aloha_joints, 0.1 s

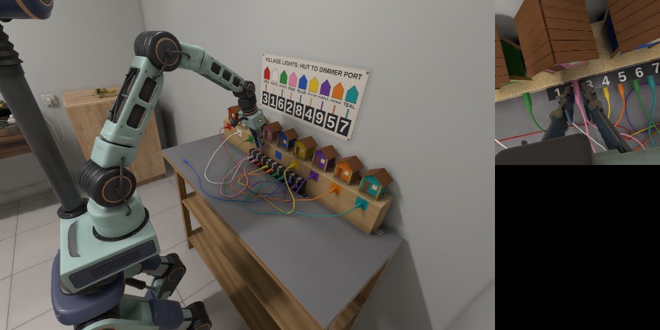R joints -19 31 -6 90 -2 40 13, 642 137 117, 34 1 -94, 5 -100 1, 16. Torso joints 281. Base. Camera 51 -600 598, 49 69 -53, 82 -57 2
[-0.324, 0.538, -0.097, 1.566, -0.040, 0.697, 0.223, 0.12, 0.281, 0.000, 0.000, 0.000]

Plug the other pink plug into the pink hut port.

[-0.324, 0.536, -0.096, 1.566, -0.040, 0.699, 0.223, 0.15, 0.281, 0.000, 0.000, 0.000]
